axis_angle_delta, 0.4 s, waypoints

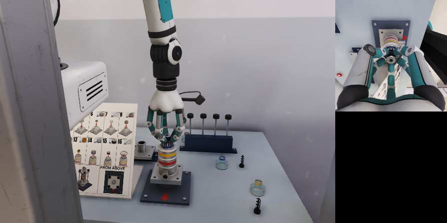R 377 -204 189, 0 0 -100, -59 81 0, 31, tips 0 -24 146, 22 -7 146, 14 19 146, -14 19 147, -22 -7 147. Base. Camera -326 -287 520, 94 11 -34, 11 -99 -1

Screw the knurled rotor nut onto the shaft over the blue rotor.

position: 0.0 0.0 -0.1; rotation: 0.00 0.01 1.00 9.0; gripper: 3.0; thumb: 0.0 0.1 0.0; index: -0.1 0.0 0.0; middle: 0.0 -0.1 0.1; ring: 0.1 -0.1 0.0; little: 0.1 0.1 0.0
